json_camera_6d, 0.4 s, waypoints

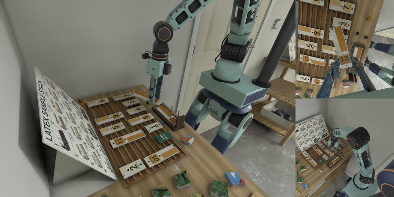R 32 -8 759, -8 83 55, 52 -43 73, 41. Base. Camera 533, 7 -83 -55
{"arm": {"position": [0.032, -0.008, 0.759], "rotation": [-0.850, -0.343, 0.400, 0.521, -0.434, 0.735], "gripper": 0.041}, "base": [0.000, 0.000, 0.000]}

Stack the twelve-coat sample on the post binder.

{"arm": {"position": [0.126, 0.002, 0.735], "rotation": [-0.514, -0.503, 0.695, 0.855, -0.233, 0.463], "gripper": 0.032}, "base": [0.000, 0.000, 0.000]}
